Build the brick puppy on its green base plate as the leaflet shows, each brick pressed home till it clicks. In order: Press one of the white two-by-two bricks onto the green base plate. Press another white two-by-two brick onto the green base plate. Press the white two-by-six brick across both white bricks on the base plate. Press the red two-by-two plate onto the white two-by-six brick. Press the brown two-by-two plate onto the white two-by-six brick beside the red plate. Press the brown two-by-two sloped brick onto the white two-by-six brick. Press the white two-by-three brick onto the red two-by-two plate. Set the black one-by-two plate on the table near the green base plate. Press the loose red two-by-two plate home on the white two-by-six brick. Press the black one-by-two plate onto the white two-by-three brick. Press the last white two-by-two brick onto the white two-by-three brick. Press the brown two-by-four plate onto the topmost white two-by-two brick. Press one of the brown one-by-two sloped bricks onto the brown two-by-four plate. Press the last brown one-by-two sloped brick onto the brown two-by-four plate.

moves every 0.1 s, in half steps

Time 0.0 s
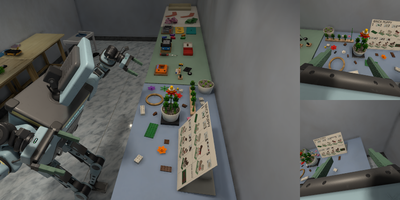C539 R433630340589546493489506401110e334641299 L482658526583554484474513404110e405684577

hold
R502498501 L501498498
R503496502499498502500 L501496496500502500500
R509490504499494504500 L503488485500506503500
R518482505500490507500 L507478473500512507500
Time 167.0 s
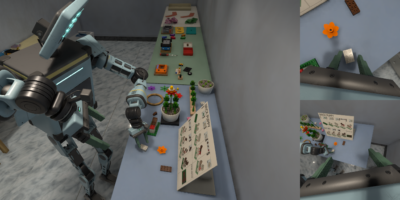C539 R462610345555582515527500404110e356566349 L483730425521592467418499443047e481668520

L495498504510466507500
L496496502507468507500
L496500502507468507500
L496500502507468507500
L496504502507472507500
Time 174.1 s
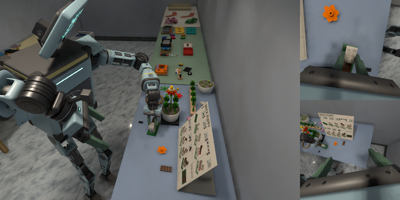C539 R462610345555582515527500404110e356566349 L498724459492597478406500533030e484652545

L499512502
L500512500
L500512500
L499516502
L499520502
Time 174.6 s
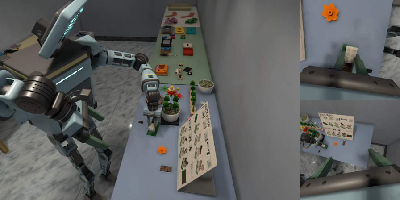C539 R462610345555582515527500404110e356566349 L498726459492597477406500533030e483653545

L499520502
L499526502
L500530503
L499536504e500506493
L499540504
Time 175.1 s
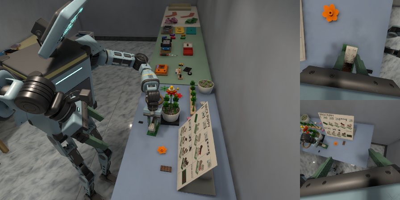C539 R461610345555582515527500404110e356566349 L498726459492597476406501533030e483653544

L499544504
R506502499 L503502500500500500500
hold
R502494501
L500498500
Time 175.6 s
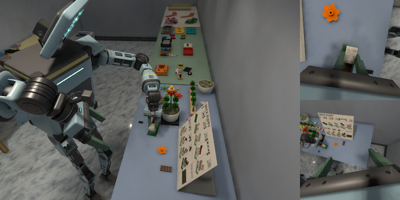C539 R462610345555582515527500404110e356566348 L498727458492597476405500533030e484653545

hold
hold
hold
hold
hold
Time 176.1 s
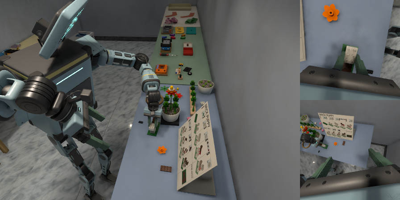C539 R462610345555582515527500404110e355566349 L498726459492597476406501533030e484652545

L500500500500500500521
hold
hold
hold
hold
L500498500
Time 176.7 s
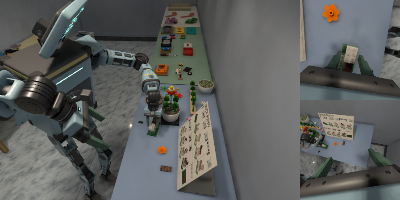C539 R462610345555582515527500404110e355566349 L498726459492597476406501533051e484652545

L500492500
L499480502
L496470502
L490462510
L481464521500500500495
